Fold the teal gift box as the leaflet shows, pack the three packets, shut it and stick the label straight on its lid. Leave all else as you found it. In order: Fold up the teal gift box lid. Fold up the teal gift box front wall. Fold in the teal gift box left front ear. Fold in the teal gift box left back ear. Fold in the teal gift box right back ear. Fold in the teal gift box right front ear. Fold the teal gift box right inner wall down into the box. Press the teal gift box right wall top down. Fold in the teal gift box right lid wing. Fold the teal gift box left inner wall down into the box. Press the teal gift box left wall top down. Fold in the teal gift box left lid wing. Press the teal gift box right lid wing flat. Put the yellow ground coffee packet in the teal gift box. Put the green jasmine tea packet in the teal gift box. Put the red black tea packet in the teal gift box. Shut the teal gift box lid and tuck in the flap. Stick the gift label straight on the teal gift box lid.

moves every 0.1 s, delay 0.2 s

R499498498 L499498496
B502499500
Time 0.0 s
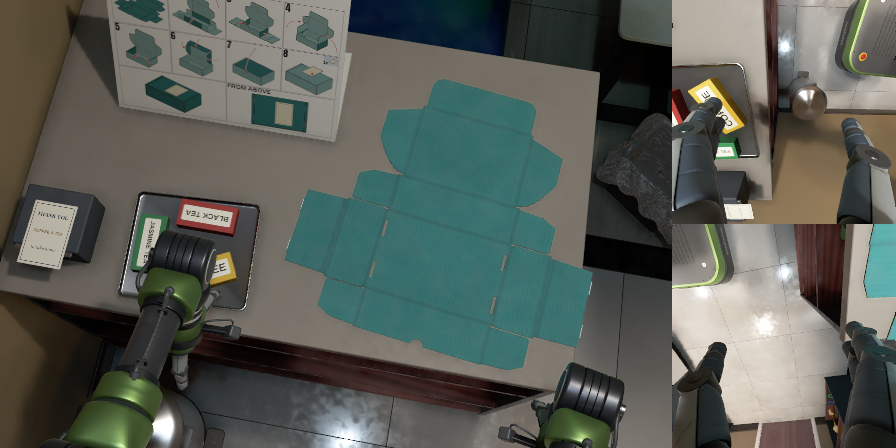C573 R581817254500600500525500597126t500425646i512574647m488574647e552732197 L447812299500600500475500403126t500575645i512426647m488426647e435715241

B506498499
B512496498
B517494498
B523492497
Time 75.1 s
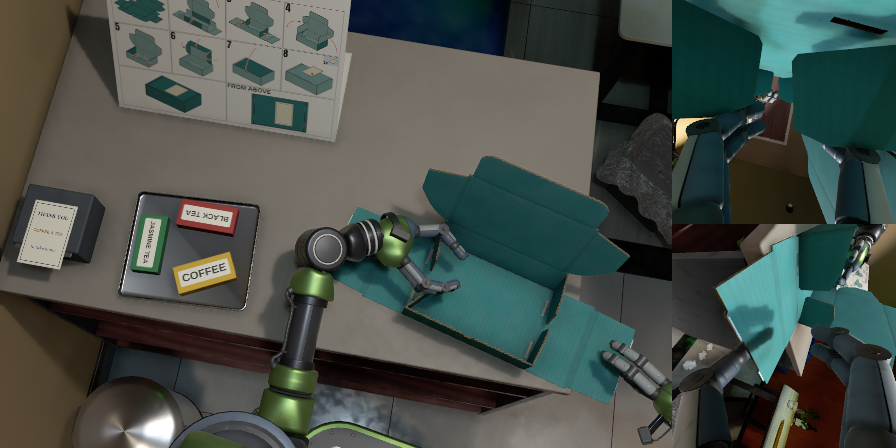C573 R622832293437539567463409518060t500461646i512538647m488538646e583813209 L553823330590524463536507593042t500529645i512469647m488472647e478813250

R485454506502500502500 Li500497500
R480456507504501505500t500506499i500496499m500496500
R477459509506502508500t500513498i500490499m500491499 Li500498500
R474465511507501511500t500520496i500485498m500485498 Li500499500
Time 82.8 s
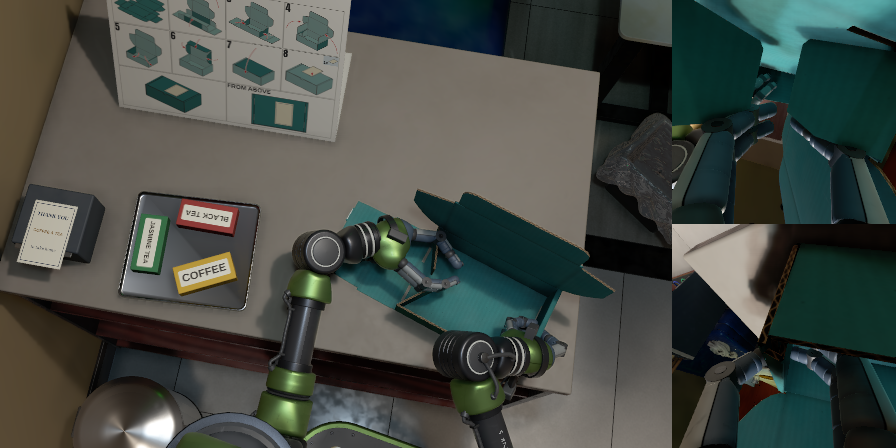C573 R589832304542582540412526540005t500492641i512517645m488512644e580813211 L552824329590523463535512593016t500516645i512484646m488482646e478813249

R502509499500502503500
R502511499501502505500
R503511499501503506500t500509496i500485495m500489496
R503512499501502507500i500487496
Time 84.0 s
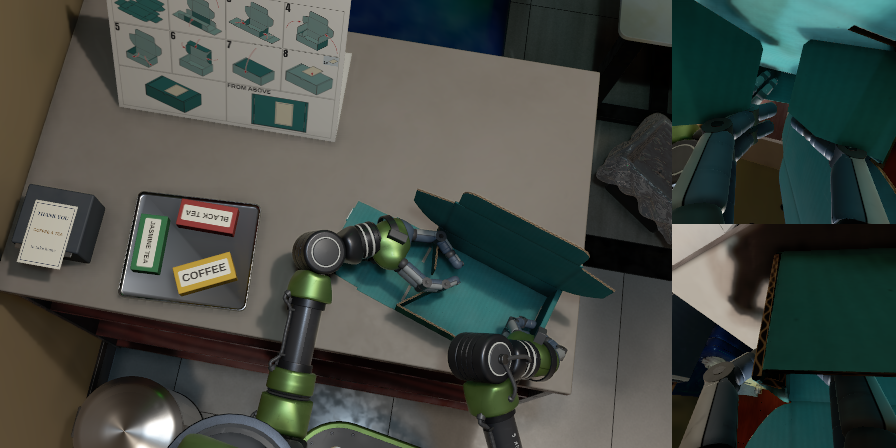C573 R589835304530585543411508545005t500490641i512513644m488512643e581813209 L552824329590523463535512593016t500516645i512484646m488482646e478813249

R502500500502500504500t500498500i500500499m500499499
R502500500502500504500t500496500i500502499m500501499
R502500500t500492502i500507501m500507502
Rt500490503i500509502m500510503
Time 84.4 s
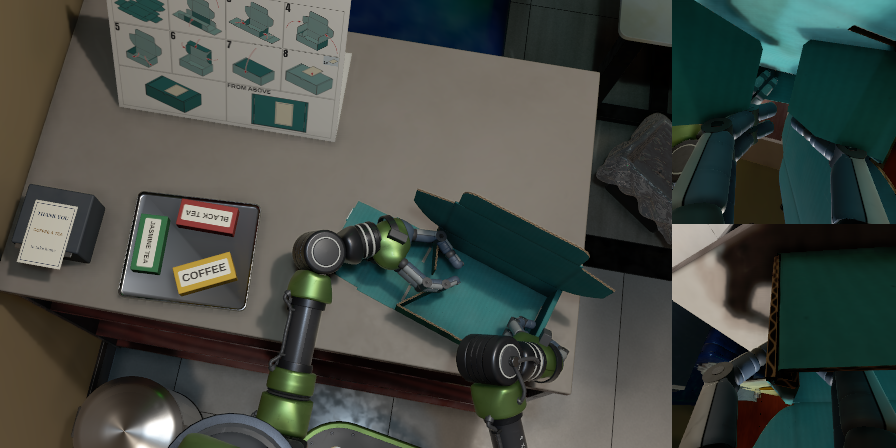C573 R589835304525586545411503545009t500488642i512515645m488513643e581813208 L552824329590523463535512593016t500516645i512484646m488482646e478813249

Rt500492503i500510502m500511503
Rt500494502i500504501m500506502
R500500501m500501501
Ri500499500
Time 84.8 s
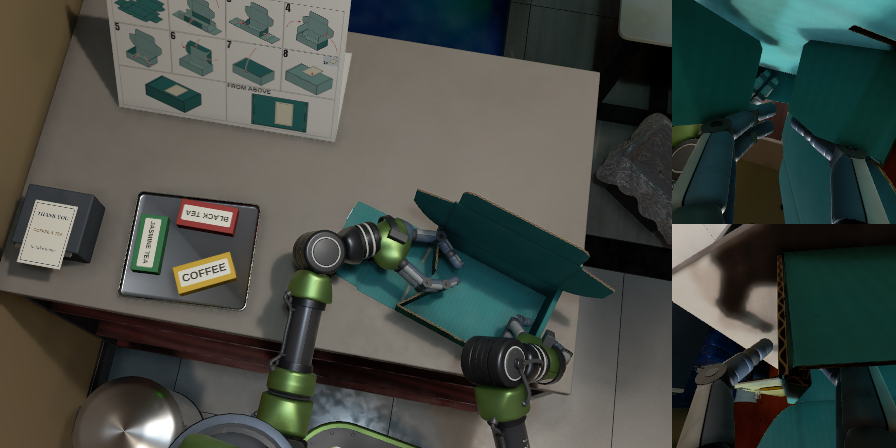C573 R589835304524586545411501545030t500478645i512525646m488524646e581813207 L552824329590523463535512593016t500516645i512484646m488482646e478813249

Rt500499500
Rt500499500
R501501502
R501502502
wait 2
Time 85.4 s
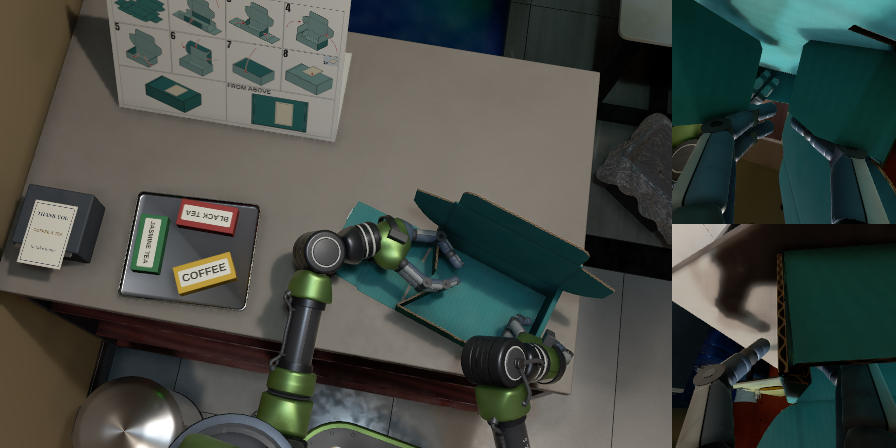C573 R590835304524586545411501545031t500476645i512524646m488523647e581813207 L552824329590523463535512593016t500516645i512484646m488482646e478813249

hold
R498492501503501502500t500502500i500497500m500498500
R496482501506501503500t500505499m500496499
R496469501510501502500t500502500m500498500
R498460500512500502500t500506498i500496499m500495498
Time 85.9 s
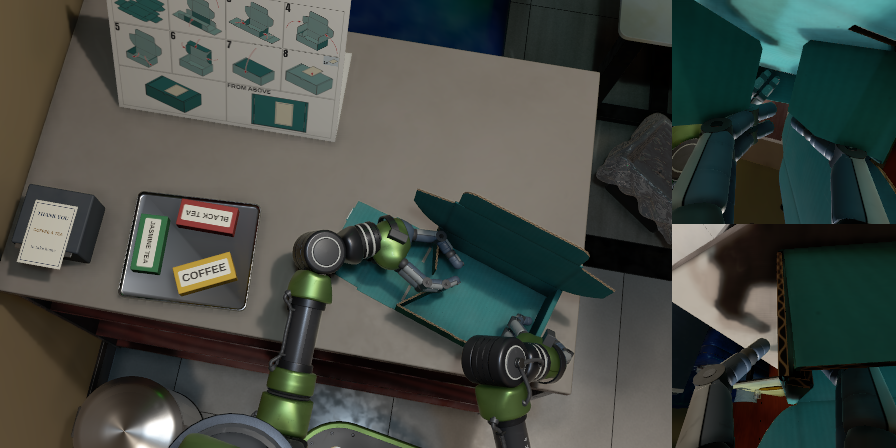C573 R589834304523585547411499546029t500476645i512523646m488522647e582813207 L552824329590523463535512593016t500516645i512484646m488482646e478813249

R499458500513500507500t500499500i500499500m500500501
R499462501513500515500m500501500
R497471503512501524500i500501501m500502501
R495481505511500529500t500499501
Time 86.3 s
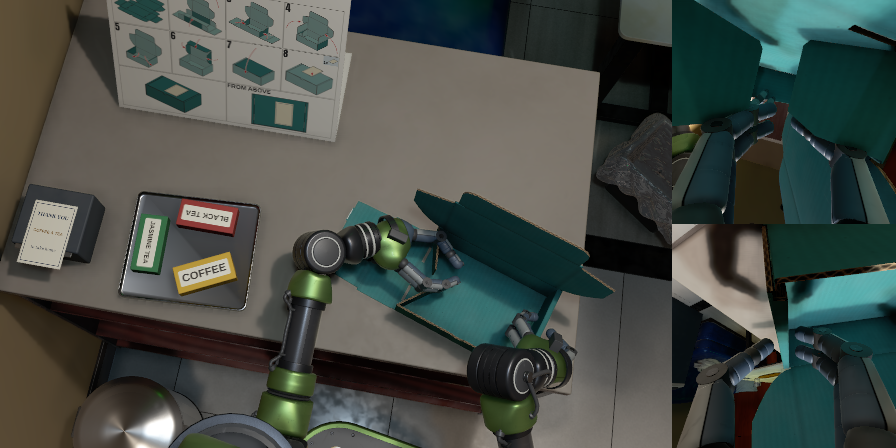C573 R588823304520580557411490545022t500480644i512520646m488519646e582813206 L552824329590523463535512593016t500516645i512484646m488482646e478813249

R494491505509500531500
R495500505508499529500
R497507503505499520500
R498511502
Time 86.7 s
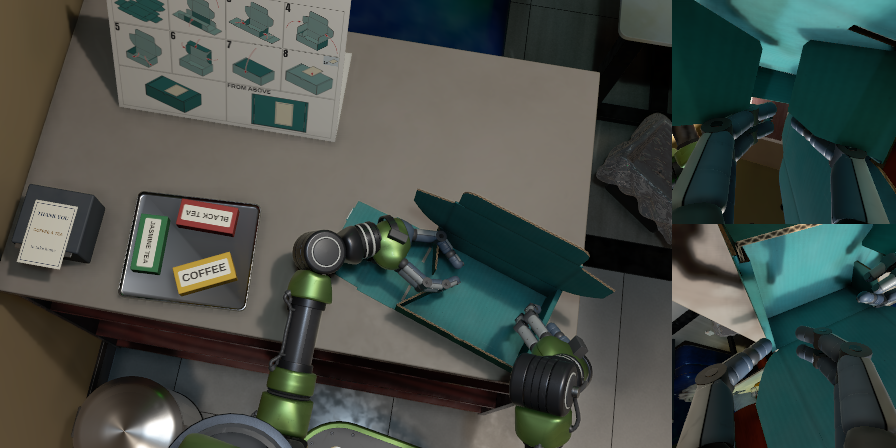C573 R586815306493574567422454542026t500478645i512521647m488521647e581813204 L552824329590523463535512593016t500516645i512484646m488482646e478813249

R499514501
R499515501
R499514501t500496501
Rt500493502
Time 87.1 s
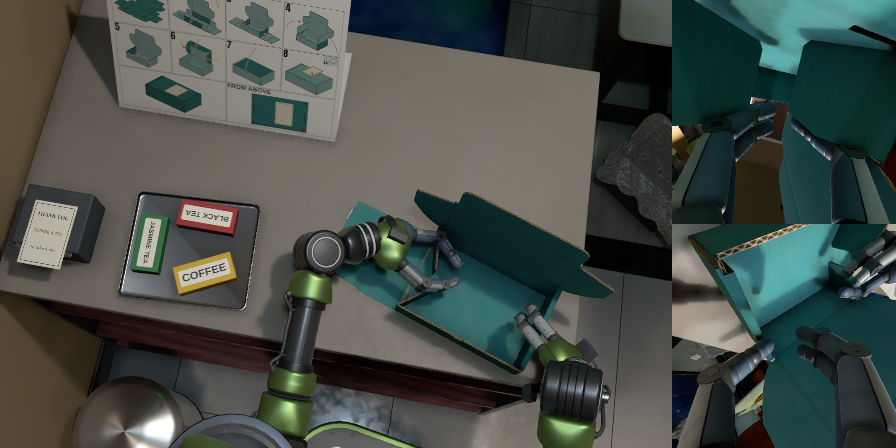C573 R585817306483569570428443539023t500481645i512521647m488521647e581813201 L552824329590523463535512593017t500517645i512484646m488482646e478813249

Rt500490503
Rt500488504
Rt500486505
Rt500484505
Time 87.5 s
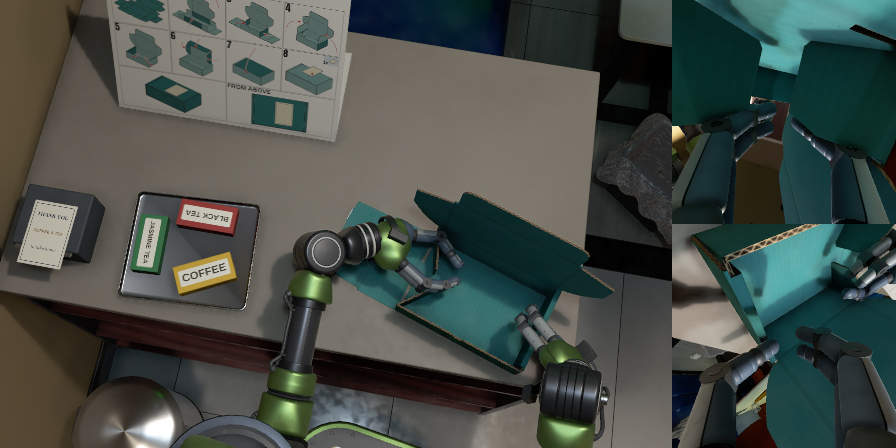C573 R586818306484569571428443539018t500486642i512521647m488521647e581813200 L552824329590523463535512593017t500517645i512484646m488482646e478813249

R498504501t500483505
R498497501t500482505
R509488499501499506500t500475504i500505500m500505500
R530482495505499515500t500475503
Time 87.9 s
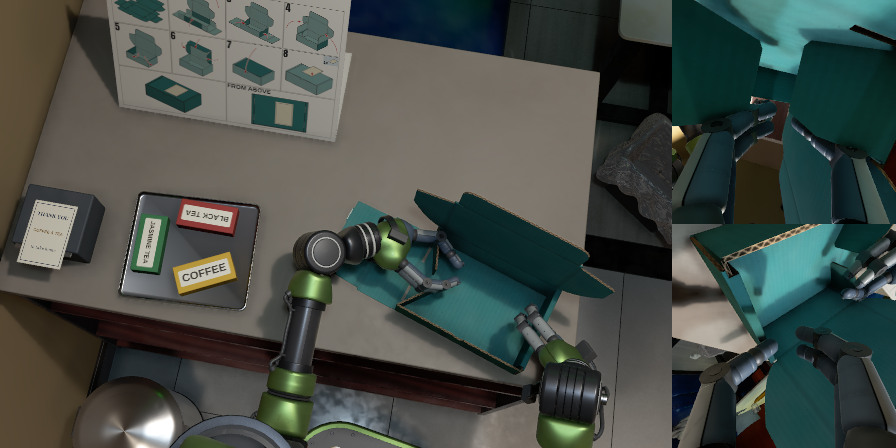C573 R585818306484569570428443539020t500484644i512521647m488521647e581813200 L552824329590523463535512593017t500517645i512484646m488482646e478813249

R549480491509500523500t500479502
R558483489510500530500t500498500
R556488491511500533500t500510499
R551492496512500534500t500513498
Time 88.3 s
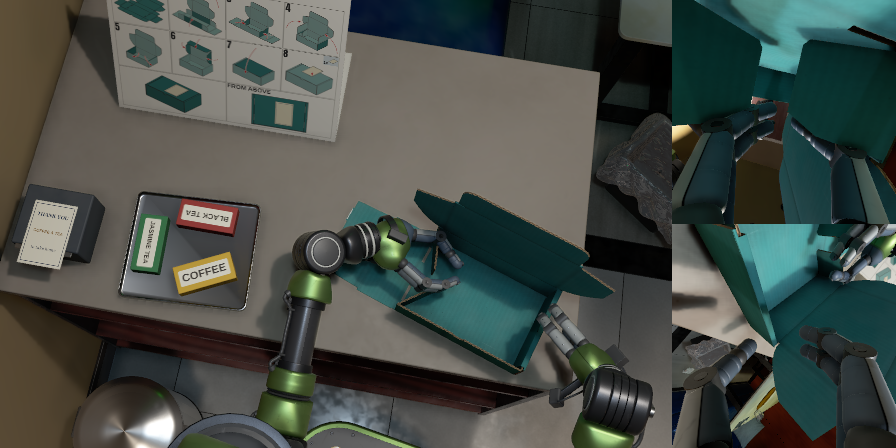C573 R595812304471561574439429535049t500459648i512525647m488525647e580813201 L552824329590523463535511593017t500517645i512484646m488482646e478813249

R546495502512499534500t500510498
R540495510513497533500
R534495518512496533500
R527495525511495533500
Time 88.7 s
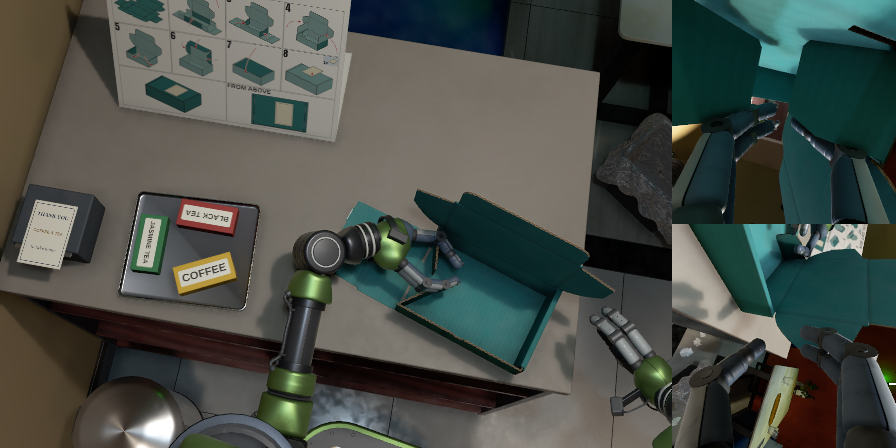C573 R613809304449531580477405522036t500472646i512526647m488526647e583813210 L552824329590523463535511593017t500517645i512484646m488482646e478813249

R520494532507494532500
R511492538503493531500
R501491539499491527500
R492493533497492520500
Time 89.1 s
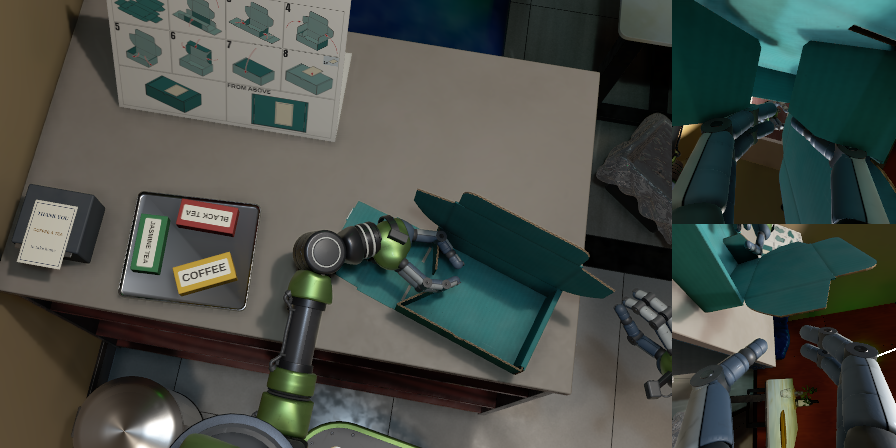C573 R620806312438504579509401512036t500473645i512526647m488526647e592812217 L552824329590523463535511593017t500517645i512483646m488482646e478813249

R484496524497494512500
R475498516
R472499508
R478500499
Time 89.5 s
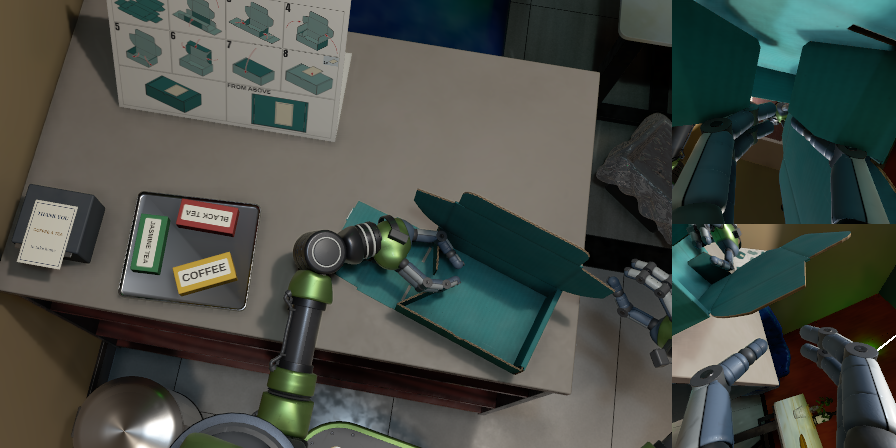C573 R618804322432491573530406516036t500473645i512526647m488526647e600810226 L552824329590523463535511593017t500516645i512483646m488482646e478813249

R486500491
R491500483502500498500
R490499479505500495500
R485500476508501491500
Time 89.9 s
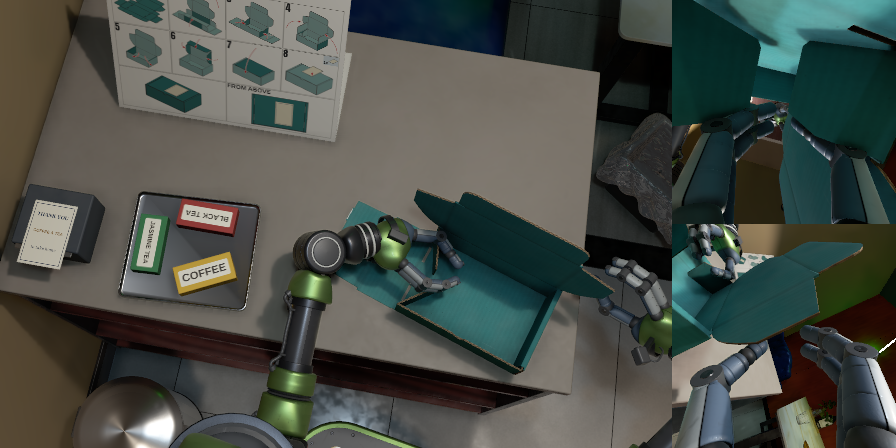C573 R611803321432491573530406517036t500473645i512526647m488526647e596811224 L552824329590523463535511593017t500516645i512483646m488482646e478813249

R478500477511501487500
R472500480513501486500
R468499486514501485500
R466499495513502485500
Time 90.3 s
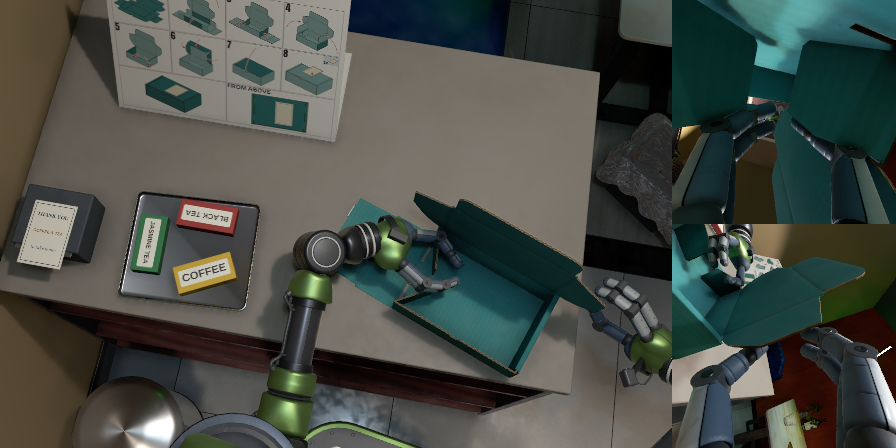C573 R606803313432491573520402507035t500473645i512526647m488526647e590813217 L552824329590523463535511593017t500517645i512483646m488482646e478813249

R467498502513502486500
R470498510513502486500t500499501 Lt500504500i500499500m500499500
R474499516513502486500
R482500515510501490500 Lt500504501
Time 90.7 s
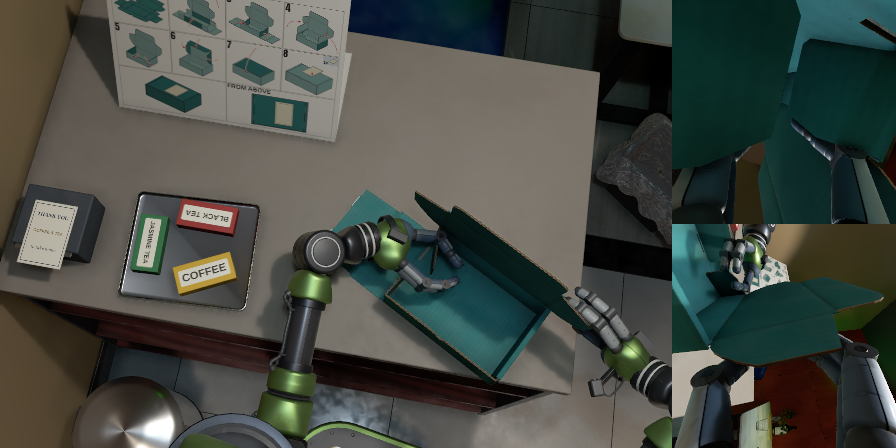C573 R595803311432492572503400491035t500473645i512526647m488526647e581813207 L552824329590523463535511593017t500517645i512482646m488482646e478813249

Lt500504501
Lt500504501
hold
Lt500504500
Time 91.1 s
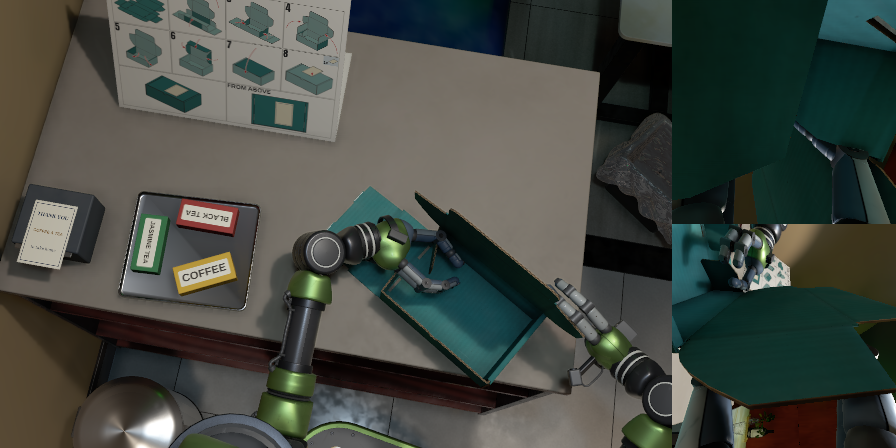C573 R589802315431491572492402480036t500472646i512526647m488526647e578813204 L552824329590523463535511593021t500519646i512482647m488481646e478813249

L500500501500500500500
hold
hold
Rt500501499
Lt500500501
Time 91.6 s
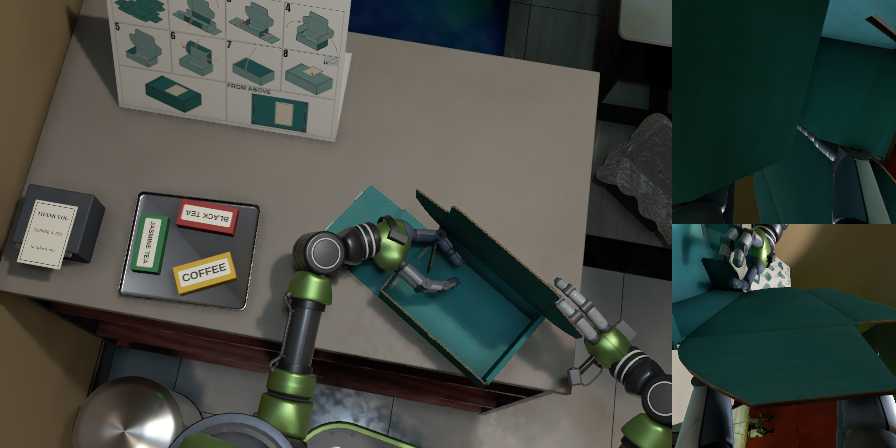C573 R589803316431491572492402480036t500472646i512526647m488526647e578813204 L552824329590525464535509593023t500522645i512482647m488481646e478813249

R498499500501500499500 L500503498497500499500
R495499505504501496500i500500499 L500507498493501498500t500499500
R493499510506501493500 L500510498491501498500t500498500
R493501514507502492500 Lt500498499
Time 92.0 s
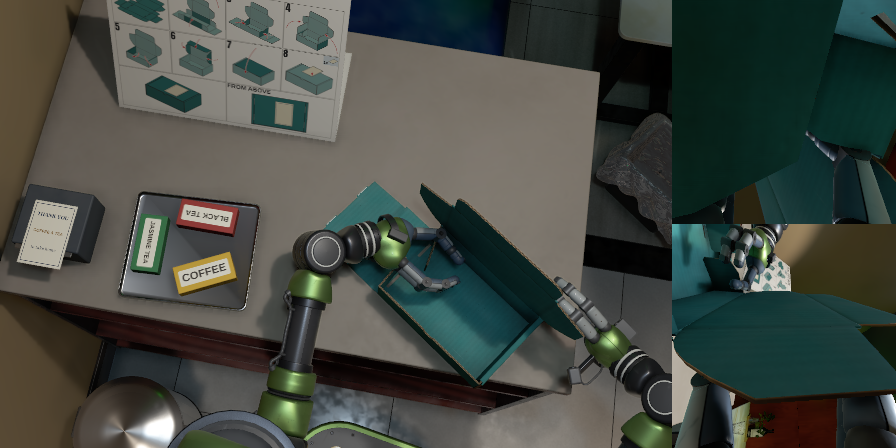C573 R589803316431491572491402480035t500473645i512526647m488526647e578813204 L552824329590524464535510593024t500522646i512482647m488481646e478813249

R495502515507501493500
R498502515505501495500 Lt500498499
R500501512503501496500
Ri500500501 Lt500499500
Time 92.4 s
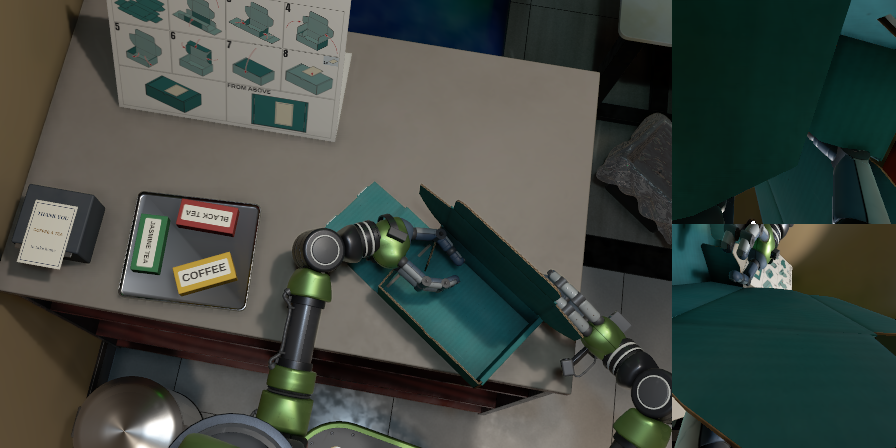C573 R587803320432491572484405473035t500473645i512526646m488526647e579813204 L552823329590521463536512593022t500521646i512482647m488481646e478813250

hold
hold
hold
R509500496
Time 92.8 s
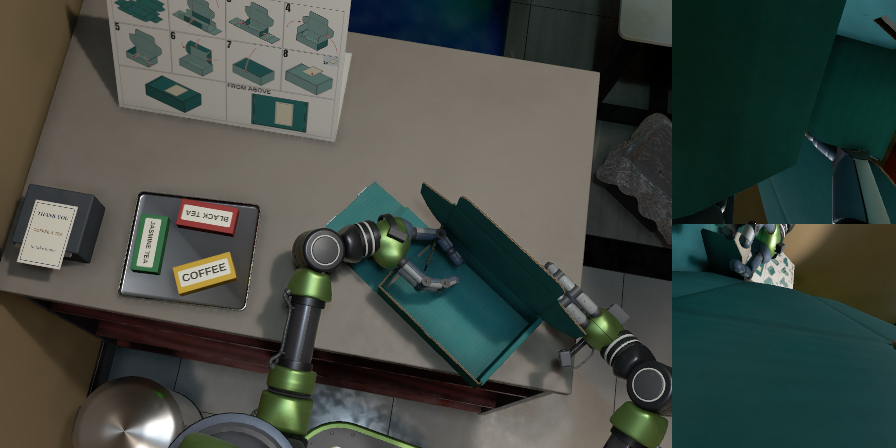C573 R587803322432492573480406471035t500473645i512526647m488526647e580813205 L552824330590522463535512593021t500520645i512482647m488481646e478813250

R520500490500500501500
R535500483497501503500
R544500477493501506500
R546499471491502506500
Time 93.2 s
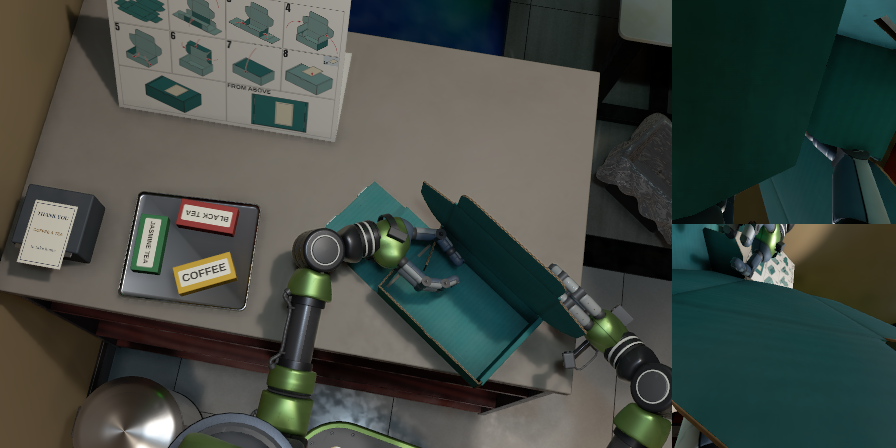C573 R590803321432491573481406471035t500473645i512526647m488526647e580813205 L552824330590522463536512593021t500520645i512482647m488481646e478813250

R541499466491502505500
R531498462492502502500
R521497459493501499500
R509497459494500496500
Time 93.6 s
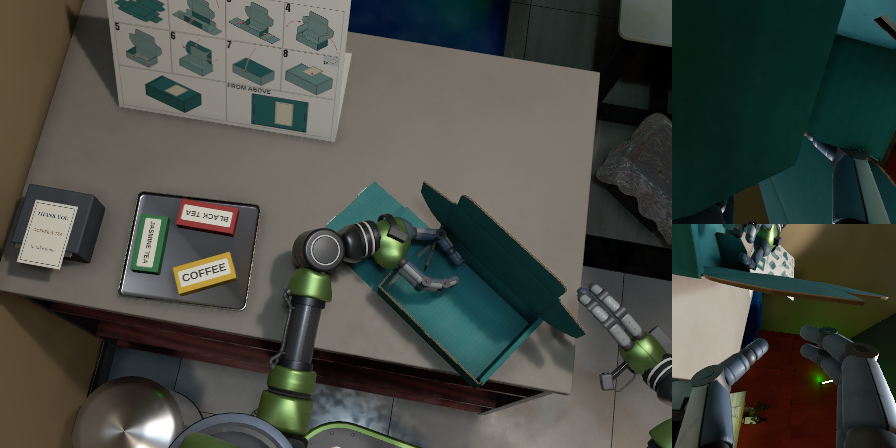C573 R604803312434494575486403479035t500473645i512526647m488526647e581813208 L552824330590522463536512593021t500520645i512482647m488481646e478813250

R499497461494499494500
R489497465493499493500
R480497471492498492500
R472498478491497492500
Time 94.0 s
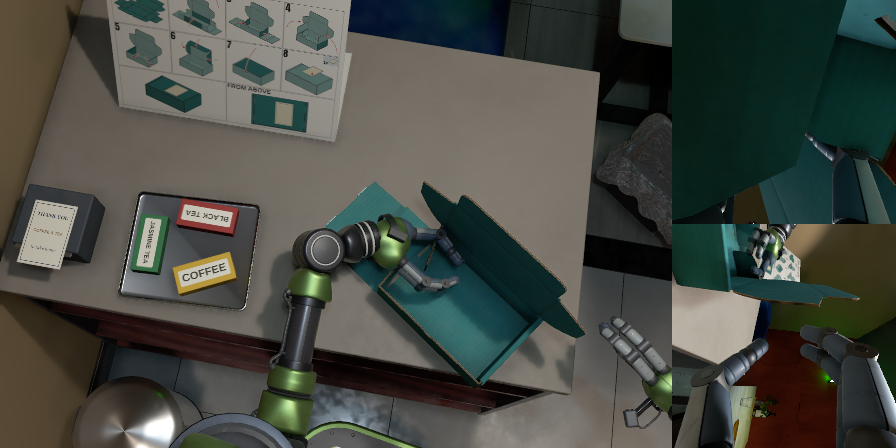C573 R609802298435501576483402487035t500473645i512526647m488526647e578813206 L552824329590522463535512593021t500520645i512482647m488481646e478813250

R467498487490497494500
R462500498488500497500
R458502508486504500500
R452505519481511505500
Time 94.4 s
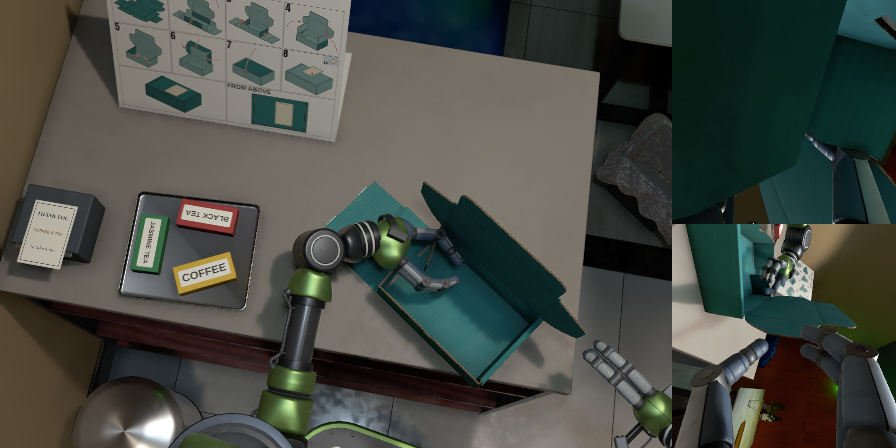C573 R601801290434515573474403496035t500473645i512526647m488526647e572813201 L552824329590522463536512593021t500520645i512482647m488481646e478813250

R449508527478518510500
R449511532476525513500
R452514534475530514500
R457518533476533513500 Lt500501500
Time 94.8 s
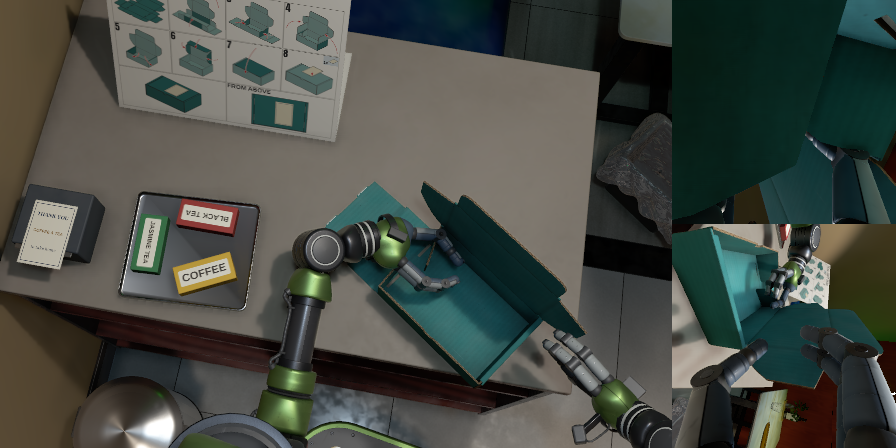C573 R586803294441528576479404518035t500473645i512526647m488526647e571812194 L552824329590522463536512593021t500520645i512482647m488481646e478813250

R462521530477535511500
R470527526478535507500
R477532523478534504500
R486539520478534500500
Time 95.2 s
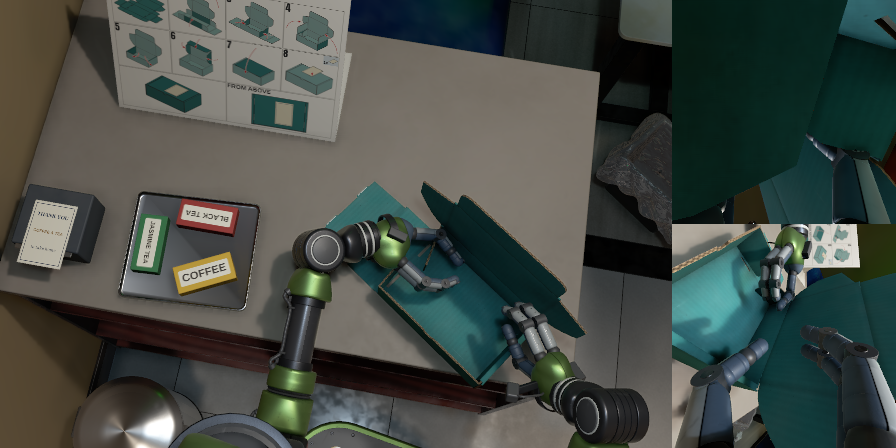C573 R571809305465543583505412548035t500473645i512526647m488526647e579812194 L552824329590522463536512593022t500520645i512482647m488481646e478813250

R492542518478533497500
R498537514482527496500 Lt500499500
R501529511487520497500
R502522507491512498500
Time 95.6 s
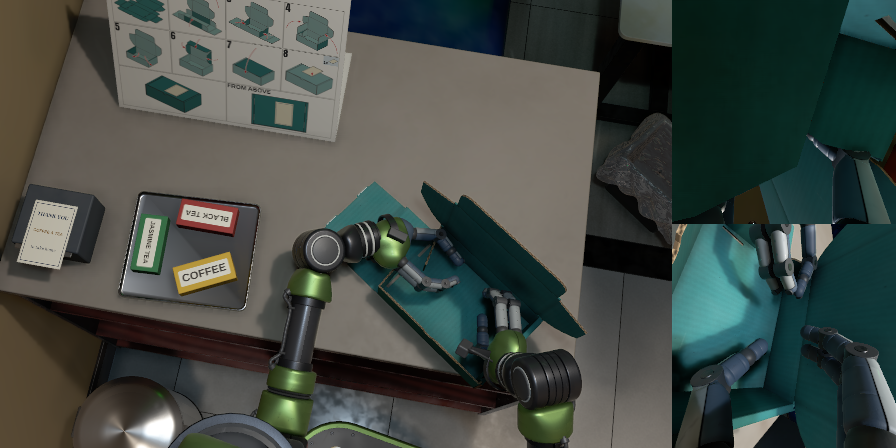C573 R566823313501566575531428563035t500473645i512526647m488526647e581813208 L552824329590522463536512593022t500520645i512482647m488481646e478813250

R501520503493506498500
R501517501
R500515500
R500512500 L500506497
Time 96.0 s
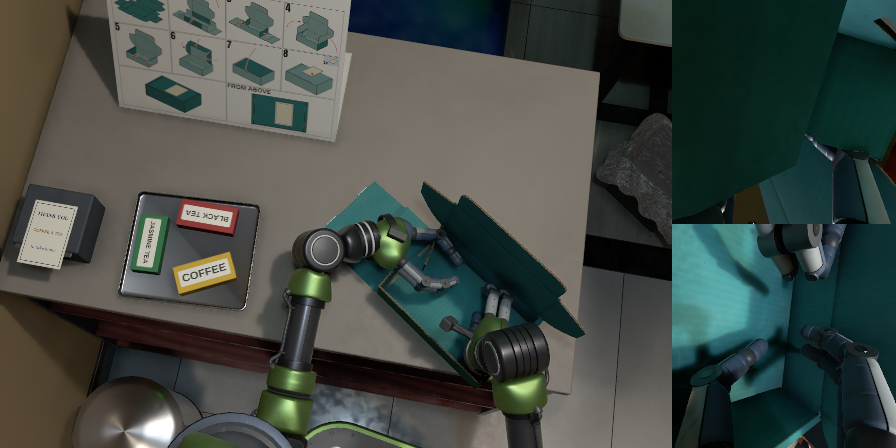C573 R566831315513573567538434565035t500473645i512526647m488526647e581813212 L552824329590522463536512593021t500520645i512482647m488481646e478813250

R500509500 L500502497
R500507501t500498501 L500498498t500500501
Rt500496502 L500493499
R501504501t500493502 L497486501
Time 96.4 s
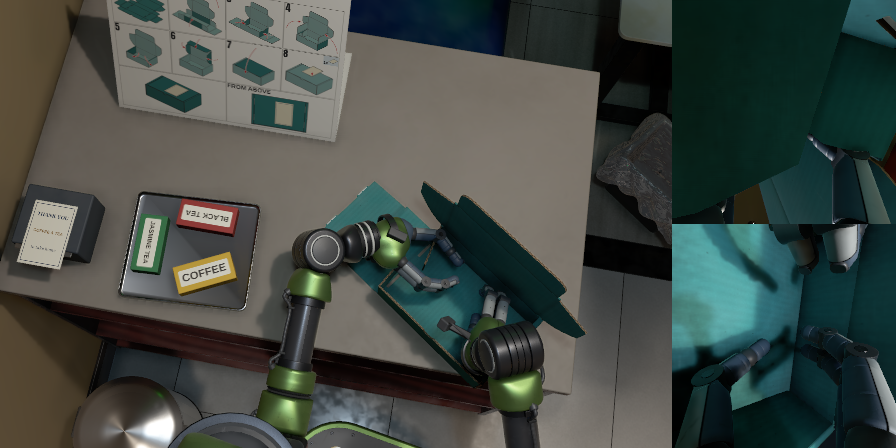C573 R566835315514574566538435566032t500477644i512526647m488526647e581813211 L552824329590522462536513592021t500519645i512482647m488481646e478813250

Rt500491503 L493483502t500503500i500497500m500498500
Rt500490503 L488482505t500503499
Rt500489503 L483482511499500501500i500497500m500497500
Rt500488503 L474485521496498509500t500510499i500490500m500490500
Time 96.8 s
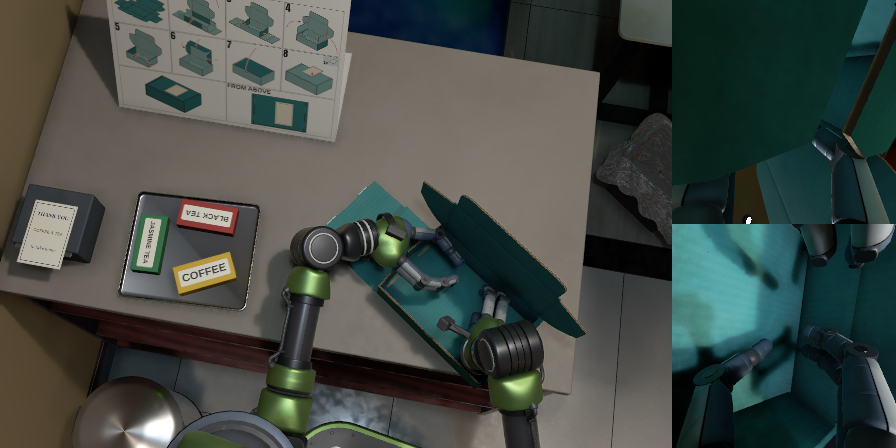C573 R566835315514574566538435566030t500479644i512526647m488526647e581813211 L551820329590520461536516592023t500521646i512481647m488480647e478813251

Rt500487503 L466489530492496518500t500517500i500483500m500483500
Rt500486503 L464496537486494526500
Rt500485503 L467504540482492529500
Rt500484503 L473511543478488531500m500495500
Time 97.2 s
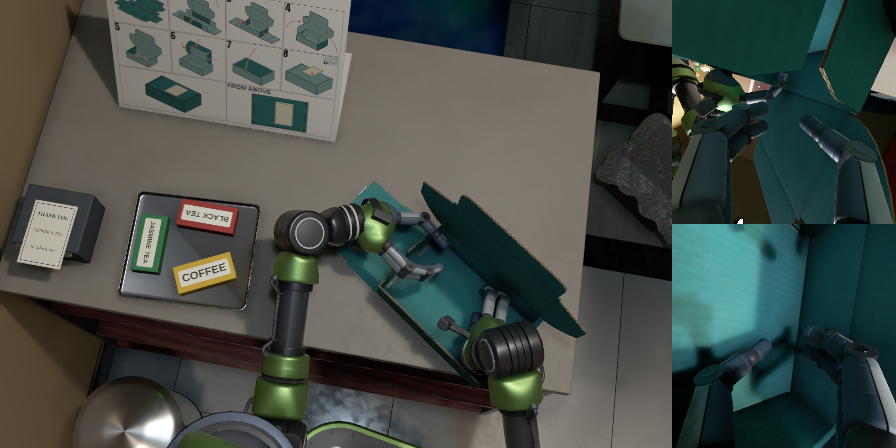C573 R566835315514574566538435566031t500478644i512526647m488526647e581813211 L541815337588528462531526592047t500533646i512469647m488469647e478812260

Rt500484503 L479515544477485531500
Rt500483503 L484517545478480531500
Rt500482503 L489518544480477529500
L494518541483474527500
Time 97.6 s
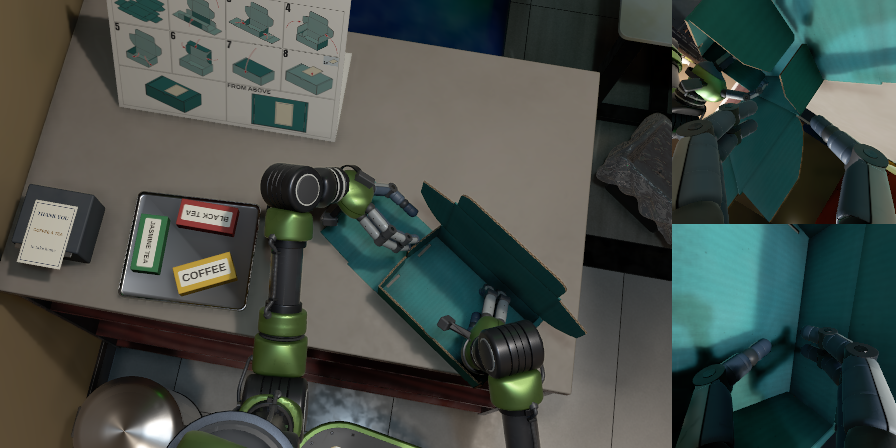C573 R566834315514574566538435566032t500477644i512526647m488526647e581813211 L533819349581546464509552585059t500539646i512463647m488462647e479809273

Rt500481504 L501517537487472525500
L509516529490472523500
Rt500480503 L516515521493474521500
Rt500479503 L519513513495479517500
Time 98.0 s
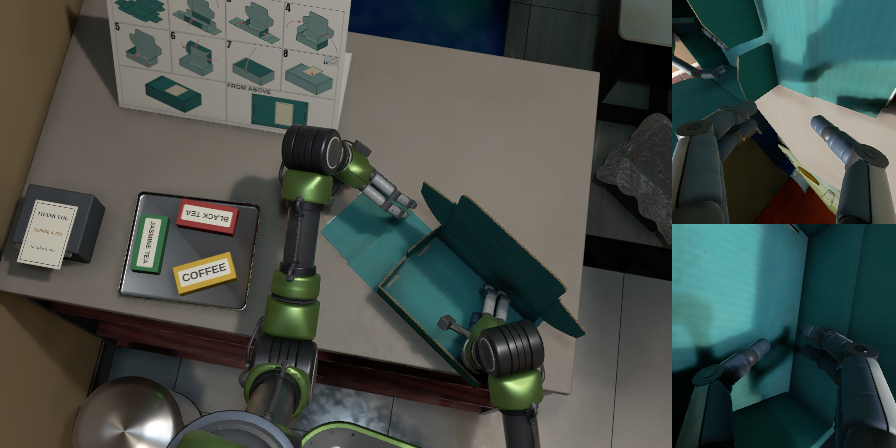C573 R566834315514574566538435566033t500476645i512526647m488526647e581813211 L530825364573563474467566568060t500539646i512462647m488462647e483804286

L518511507497484513500
Rt500478503 L512506503499490508500
hold
Rt500477502 L502501499
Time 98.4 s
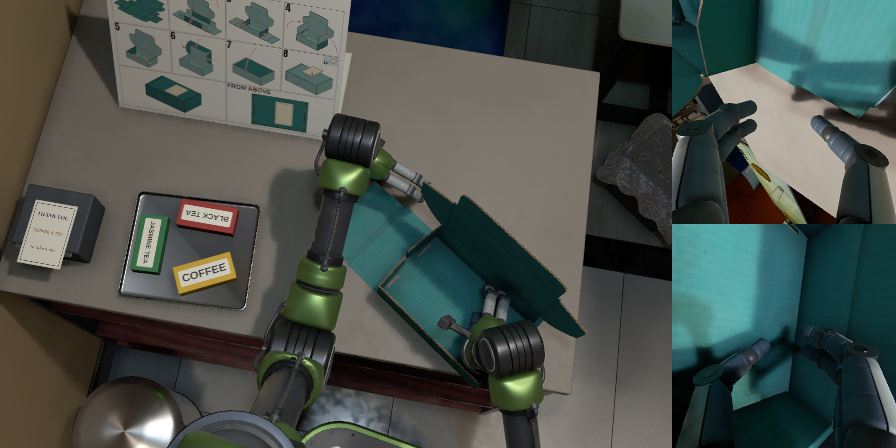C573 R567834315514574566538435566033t500476645i512526647m488526647e581813211 L536831371562577487436560549060t500539646i512462647m488462647e490801289

Rt500477502
Rt500476502
hold
Rt500476502
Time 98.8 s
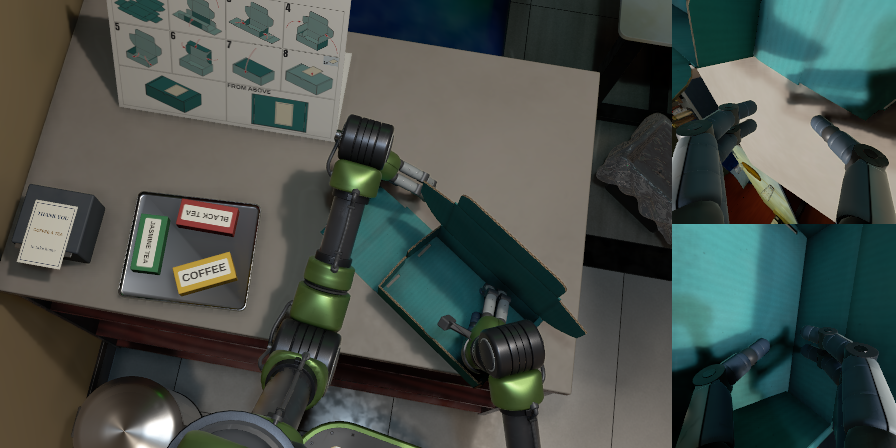C573 R567834315514574566538435565034t500475645i512526647m488526647e581813211 L536831371561578489434558547060t500539646i512462647m488462647e490801289

hold
R499507499t500475502 L498503498
R499506498 L496506496
R498505498 L495507495
Rt500475502 L494506494
Rt500474501 L493504493
